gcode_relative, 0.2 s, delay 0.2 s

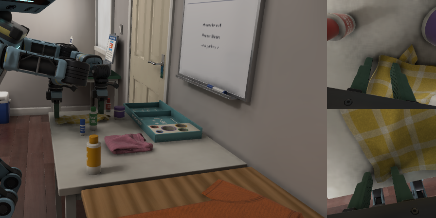R 319 46 800, -1 -2 -100, 5 -100 2, 32. L 534 72 800, 0 -3 -100, 5 -100 3, 31. Base. Camera 328 -1443 1248, 33 91 -26, 94 -32 7

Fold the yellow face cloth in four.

T2 G91 G1 X0.2 Y0.4 Z-0.8
